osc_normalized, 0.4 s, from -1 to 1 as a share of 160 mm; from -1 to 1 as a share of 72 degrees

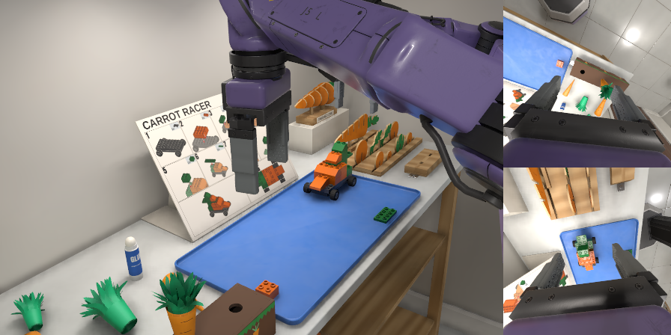R 470 -390 219, 0 0 -100, -97 25 0, 90. L 444 301 329, 0 0 -100, 0 100 0, 94. Camera 217 820 574, 39 -83 -40, -91 -41 -5

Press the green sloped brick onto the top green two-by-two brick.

done
